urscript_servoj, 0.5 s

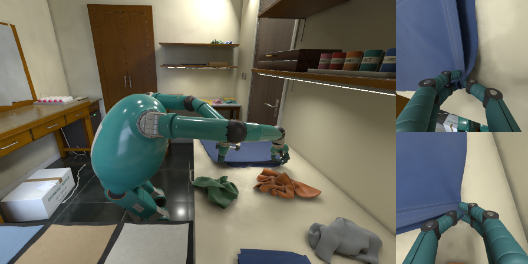R joints 103 64 -88 63 -77 45 -134, 740 -302 839, 48 21 -85, 81 -48 34, 0, tips 0 -6 146, 12 1 146, -12 4 146. L joints 135 -14 -105 42 113 -91 141, 422 -190 836, 11 37 -92, -43 -82 -38, 0, tips 0 5 146, 12 -8 146, -12 -7 148. Torso joints 397. Base. Camera 3 -987 1347, 31 88 -36, 95 -32 1
servoj([1.8048, 1.1197, -1.5316, 1.0995, -1.3440, 0.7773, -2.3421]) # right
rq_move(255) # right
set_thumb([0.000, -0.006, 0.146]) # right
set_index([0.012, 0.001, 0.146]) # right
set_middle([-0.012, 0.004, 0.146]) # right
servoj([2.3485, -0.2456, -1.8330, 0.7259, 1.9763, -1.5950, 2.4608]) # left
rq_move(255) # left
set_thumb([0.000, 0.005, 0.146]) # left
set_index([0.012, -0.008, 0.146]) # left
set_middle([-0.012, -0.007, 0.148]) # left
set_torso([0.397])
set_base([0.000, 0.000, 0.0000])

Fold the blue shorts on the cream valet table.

servoj([1.8005, 1.1062, -1.5231, 1.0676, -1.3313, 0.7831, -2.3614]) # right
rq_move(254) # right
set_thumb([0.000, -0.011, 0.143]) # right
set_index([0.012, 0.012, 0.145]) # right
set_middle([-0.012, 0.012, 0.145]) # right
servoj([2.3482, -0.2463, -1.8322, 0.7276, 1.9777, -1.5955, 2.4581]) # left
set_thumb([0.000, -0.025, 0.126]) # left
set_index([0.012, 0.014, 0.135]) # left
set_middle([-0.012, 0.018, 0.134]) # left
